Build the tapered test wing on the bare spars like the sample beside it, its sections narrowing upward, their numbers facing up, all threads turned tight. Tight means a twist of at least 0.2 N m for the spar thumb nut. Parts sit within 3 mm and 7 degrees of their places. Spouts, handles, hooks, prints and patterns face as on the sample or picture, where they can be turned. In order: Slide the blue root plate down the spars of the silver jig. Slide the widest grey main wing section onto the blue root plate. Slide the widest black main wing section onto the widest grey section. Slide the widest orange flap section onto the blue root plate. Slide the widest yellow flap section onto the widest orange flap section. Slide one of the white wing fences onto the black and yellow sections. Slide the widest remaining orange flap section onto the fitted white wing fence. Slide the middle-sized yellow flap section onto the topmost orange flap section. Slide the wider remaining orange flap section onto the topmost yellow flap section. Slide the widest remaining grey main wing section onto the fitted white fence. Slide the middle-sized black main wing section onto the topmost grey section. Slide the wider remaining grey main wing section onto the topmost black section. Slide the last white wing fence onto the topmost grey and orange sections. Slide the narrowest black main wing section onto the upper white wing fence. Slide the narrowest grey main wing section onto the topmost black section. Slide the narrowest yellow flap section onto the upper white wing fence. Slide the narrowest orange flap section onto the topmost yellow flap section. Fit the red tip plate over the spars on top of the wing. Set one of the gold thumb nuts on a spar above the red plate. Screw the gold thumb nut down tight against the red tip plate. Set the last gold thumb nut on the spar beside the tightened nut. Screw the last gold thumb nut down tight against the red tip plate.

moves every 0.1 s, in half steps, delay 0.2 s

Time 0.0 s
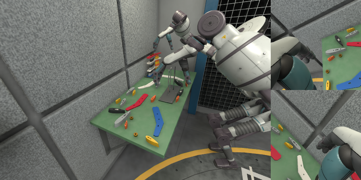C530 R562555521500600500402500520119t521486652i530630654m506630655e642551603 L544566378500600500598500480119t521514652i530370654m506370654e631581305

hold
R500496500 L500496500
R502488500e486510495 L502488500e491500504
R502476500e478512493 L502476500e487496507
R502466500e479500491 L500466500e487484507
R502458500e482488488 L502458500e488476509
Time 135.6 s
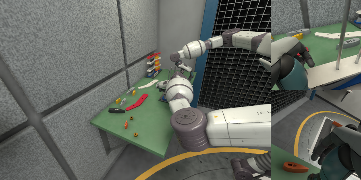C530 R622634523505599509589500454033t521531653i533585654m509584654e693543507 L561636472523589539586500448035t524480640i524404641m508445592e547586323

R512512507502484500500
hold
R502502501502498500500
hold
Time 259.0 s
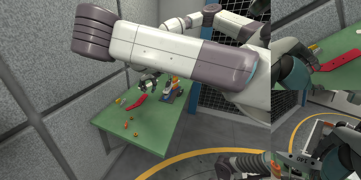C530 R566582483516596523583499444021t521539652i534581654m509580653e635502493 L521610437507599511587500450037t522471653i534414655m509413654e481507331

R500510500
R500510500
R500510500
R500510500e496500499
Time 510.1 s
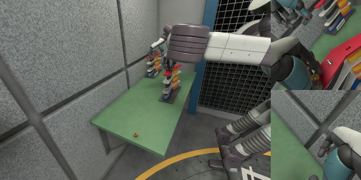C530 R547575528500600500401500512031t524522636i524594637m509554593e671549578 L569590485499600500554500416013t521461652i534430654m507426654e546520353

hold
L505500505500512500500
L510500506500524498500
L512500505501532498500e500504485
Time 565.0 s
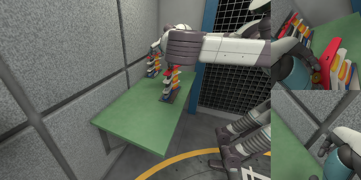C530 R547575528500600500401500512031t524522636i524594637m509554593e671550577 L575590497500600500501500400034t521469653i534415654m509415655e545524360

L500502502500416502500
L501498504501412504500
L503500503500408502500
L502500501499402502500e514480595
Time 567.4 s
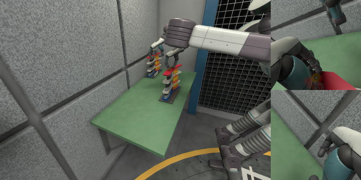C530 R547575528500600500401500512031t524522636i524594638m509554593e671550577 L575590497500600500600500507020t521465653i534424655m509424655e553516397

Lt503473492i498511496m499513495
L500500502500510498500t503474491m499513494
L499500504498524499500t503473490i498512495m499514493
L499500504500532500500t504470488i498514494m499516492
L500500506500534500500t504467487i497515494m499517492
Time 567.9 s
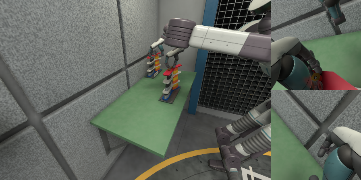C530 R547575528500600500401500512031t524522636i524594638m509554593e671550577 L575590497500600500600500504015t521461653i534426654m509426655e553516396

L500498508500534500500t503467486e492492469
L500498508502536500500t501467486e491496465
L502498508502536500500e491500465
L502498508502536500500e491502463
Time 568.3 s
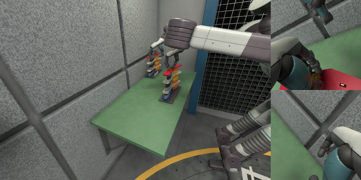C530 R547575527500600500401500512031t524522636i524594638m509554593e671550577 L576590497500600499598500480013t524460653i533427654m507428654e551516391

L502498508502526500500
Lt496468487i498517494
hold
L502498510500504500500t494468487
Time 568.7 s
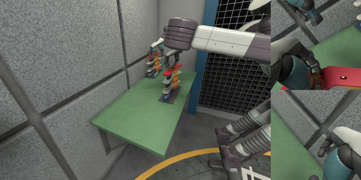C530 R547575527500600500401500512031t524522636i524594638m509554593e671550577 L575590497500600499591500459012t527460652i533426654m507430653e550516384

hold
Lt493468486m501513493
hold
L504498509502512500500t492468486
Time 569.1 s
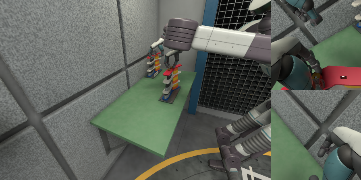C530 R547575527500600500401500512031t524522636i524594638m509554593e671550577 L575590497500600499591500458012t527460652i534426654m507430653e549516383

L505498511502524500500
L505498511500530500500
L506498509500532500500t492467486i497515494
L506498509502524500500
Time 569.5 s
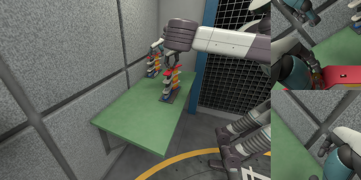C530 R547575527500600500401500512031t524522636i524594638m509554593e671550577 L575590497500600499587500451012t526460652i534427654m508429654e549517381

L506498509502514500500
hold
Lt491467486m500514493
hold
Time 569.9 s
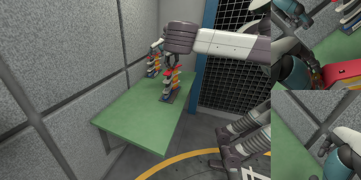C530 R547575527500600500401500512031t524522636i524594638m509554593e671550578 L575590497500600499579500439013t525460652i534427654m508428654e548518377

L506498509500512500500e501494498
L506498509500524500500
L506498507500532500500
L506498507501532498500
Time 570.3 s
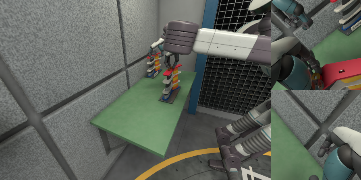C530 R547575528500600500401500512031t524522636i524594638m509554593e671550577 L576590497500600499577500437013t524460652i534427654m508428654e548517376

L506498507501524498500t492467486
hold
hold
L504498507500494500500t497472490i498514495m500512494
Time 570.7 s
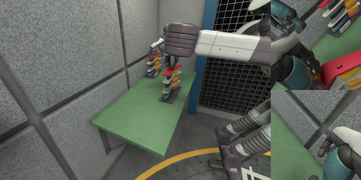C530 R547575527500600500401500512031t524522636i524594638m509554593e671550577 L575590497500600499565499424013t524460652i534426654m508428654e547519371

L501498504500484500500t495486496i499506498m500506498
L501498504500488500500t500500499i500499500m500501500e502490508
L503496503t500500499m500499500
L503486503t500500499i500499500
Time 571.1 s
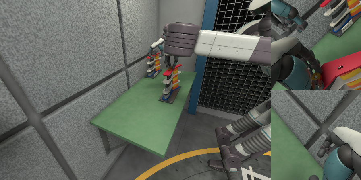C530 R547575528500600500401500512031t524522636i524594638m509554593e671550578 L575590497500600499569499428014t524461653i534426654m508428654e547519372

L503474503t500499500i500499500m500499499
L503466503t500501500i500498500m500499499
L502472501t500505500i500494500m500494499
L500486500t499508501i500490501m500488501
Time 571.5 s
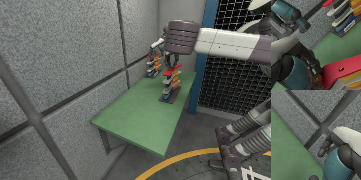C530 R547575528500600500401500512031t524522636i524594638m509554593e671550578 L575587497500600499570499429017t524463652i534425654m508426654e548517373

Lt498506501m501489501
hold
hold
hold
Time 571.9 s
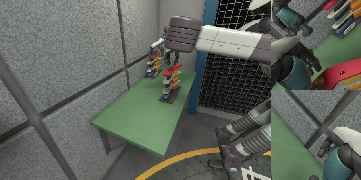C530 R547575528500600500401500512031t524522636i524594638m509554593e671550578 L576584497500600499570499429033t523469653i534416655m508416654e548515372

hold
L500498498
hold
hold
hold
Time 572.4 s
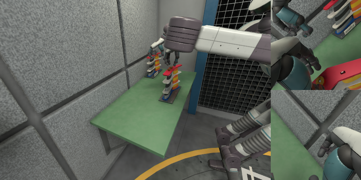C530 R547575528500600500401500512031t524522636i524594638m509554593e671550577 L576583497500600499570499429036t522470653i534414655m509414654e548515372

R510494506500498500500t499498503i499502503 L502488500
R521486511500496500500t498497506i498504507 L502474491500504500500t499504500i499496500m500496500e500480485
R542472520500492500500 L503462462500512500500t499507500i499492500m500493500e499480449
R563462527500488500500t498499503i499502504 L502456429500518500500t500510500i500490500m500490500
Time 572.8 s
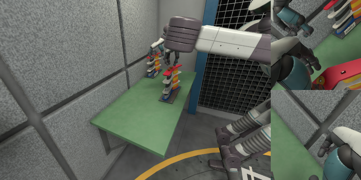C530 R548575528500600500401500512032t524522637i524595638m509554593e671549578 L575583497500600499570499429036t522470653i534414655m509414654e548515372

R575458536500486500500 L503454406500522500500t500509500i500491500m500491500
R583464541500484500500t500499501 L503456398500526500500e506492372
R586470544500482498500t501498501 L500456397500528498500e515492366
R582478547498484499500 L501456401500528498500e523494372
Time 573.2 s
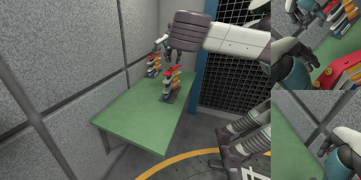C530 R560568534500600501400500504036t521520642i522599645m509554593e685546580 L576574484500600499561500421054t521479653i534404655m509404654e548512355

R568486540498490499500 L502466419498522499500
R549490529 L500472442498514499500
R529498517500498498500 L500488467498508499500
R513500511 L498494484
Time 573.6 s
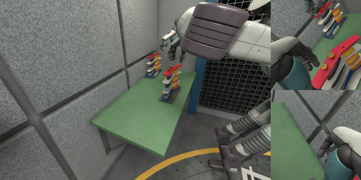C530 R577563543499600500400499493038t522518643i522598645m509554593e706542580 L576565464499600500544501410060t521482653i533402655m509402654e552510329

hold
L498500499
hold
hold
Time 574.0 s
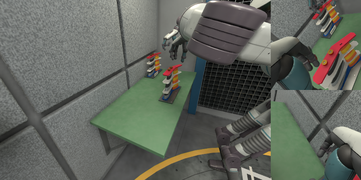C530 R581562546500600500400500492038t522518643i522598645m509554593e711541579 L576563459500600499541500409060t521482653i533402655m509402654e554511324

hold
hold
hold
hold
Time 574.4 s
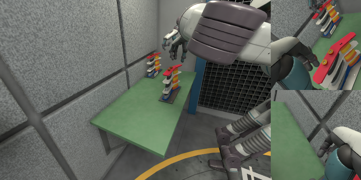C530 R581562545500600500400500492038t522518643i522598645m509554593e710541579 L576563459500600499541499409060t521482653i533402655m509402654e554511324

hold
hold
hold
hold
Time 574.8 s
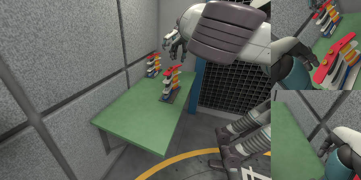C530 R581562546500600500400500492038t522518643i522598645m509554593e710541579 L576563459500600499541499409060t521482653i533402655m509402654e554511324

hold
hold
hold
hold
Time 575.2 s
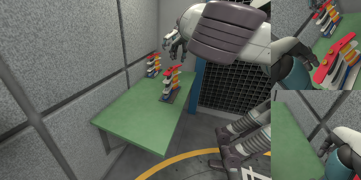C530 R581562546500600500400500492038t522518643i522598645m509554593e710541579 L576563459500600499541499409060t521482653i533402655m509402654e554511324

done
